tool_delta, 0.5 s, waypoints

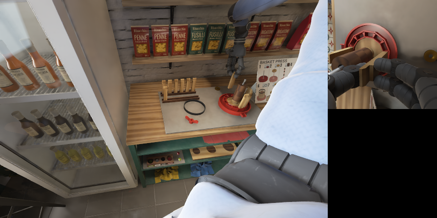R 455 424 792, 5 97 -24, -18 25 95, 7, tips 0 -33 177, 15 -4 167, -15 -3 168. Base. Camera 639, 0 68 73, 100 0 0

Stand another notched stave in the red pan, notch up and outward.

R412480521499521587493t500510498i500495497m500493496 B500500500
